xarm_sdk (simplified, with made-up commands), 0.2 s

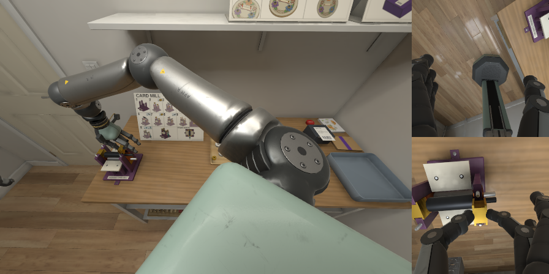R 664 -146 185, -2 -3 -100, -81 -59 3, 15, tips 0 -17 144, 23 77 145, 0 15 146, -23 77 146. L 595 193 372, 0 0 -100, 0 -100 0, 126, tips 0 76 145, 23 -74 147, 0 -74 147, -23 -74 147. Base. Head -54 48. Camera 104 -63 703, 39 -54 -75, -81 -59 0
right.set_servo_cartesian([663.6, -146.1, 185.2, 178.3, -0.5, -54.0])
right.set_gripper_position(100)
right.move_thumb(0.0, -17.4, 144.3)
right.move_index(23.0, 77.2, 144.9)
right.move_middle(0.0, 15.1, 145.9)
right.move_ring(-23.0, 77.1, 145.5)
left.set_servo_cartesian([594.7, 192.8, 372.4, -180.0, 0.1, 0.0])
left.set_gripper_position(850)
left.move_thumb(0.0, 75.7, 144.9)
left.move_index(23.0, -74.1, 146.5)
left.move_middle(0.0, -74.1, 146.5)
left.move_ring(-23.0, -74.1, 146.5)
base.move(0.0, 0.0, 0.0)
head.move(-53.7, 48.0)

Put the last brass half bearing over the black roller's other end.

right.set_servo_cartesian([663.9, -146.2, 185.0, 178.3, -0.6, -54.0])
right.set_gripper_position(1)
right.move_thumb(0.0, -1.0, 137.7)
right.move_index(23.0, 77.3, 144.9)
right.move_middle(0.0, -9.9, 133.0)
right.move_ring(-23.0, 77.1, 145.6)
left.set_servo_cartesian([594.6, 192.7, 372.4, -179.9, 0.1, 0.0])
base.move(-0.1, -0.1, 0.0)
